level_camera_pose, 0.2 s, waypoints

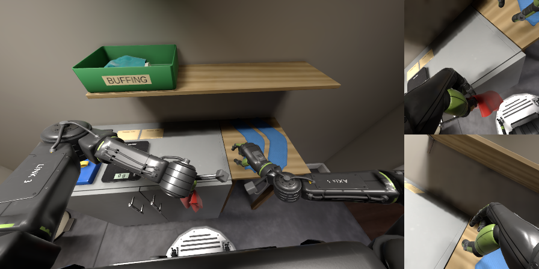R 138 480 315, -34 81 47, -19 -55 81, 19, tips 15 23 124, 15 71 125, 6 44 74, -10 40 66, -21 39 60. L -41 497 178, 2 97 -25, 8 -25 -97, 0, tips 15 -40 122, 17 -55 123, 7 -45 63, -11 -43 56, -22 -42 51. Base. Camera 1380, 0 74 67, 100 0 0
R535620329466581547481445581019t500500500i500500500m500500500r500500500l500500500 L490624294502597475508475403000t500500500i500500500m500500500r500500500l500500500 B500500500

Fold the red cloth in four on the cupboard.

R535620329466581548481444580020r500500499l501500500 L490628295502597476508476403000t501496498i500504499l501500501
